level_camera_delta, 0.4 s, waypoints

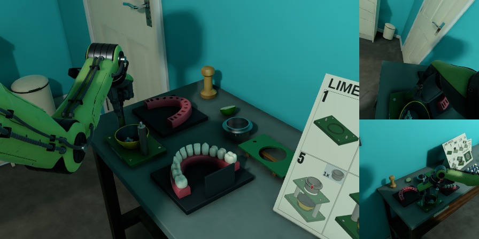R -200 501 916, -1 100 1, 7 -1 100, 6, tips 14 31 125, 16 60 126, 6 44 69, -10 41 62. Base. Camera 589, -4 51 86, 100 7 0

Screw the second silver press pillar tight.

R500499500500500500507t498496499i503504499m500500499r500500500 B500500501
